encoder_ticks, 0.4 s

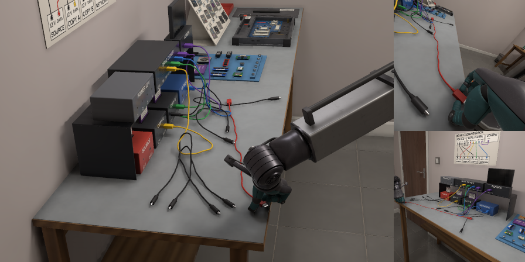R joints -46 72 204 -28 -97 158, 545 353 -5, 27 -2 -96, -24 -97 -5, 6, tips 18 27 104, 19 64 103, 7 33 76, -8 29 68, -17 30 60. Torso joints 697. Base. Camera 216 1406 777, 38 -80 -46, -91 -41 -4
1527,2871,204,1726,946,3844,6,18,27,104,19,64,103,7,33,76,-8,29,68,-17,30,60,697,0,0,2048

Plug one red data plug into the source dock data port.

1529,2888,199,1725,932,3835,12,17,28,104,16,73,106,6,36,86,-9,31,77,-18,33,71,697,0,0,2048
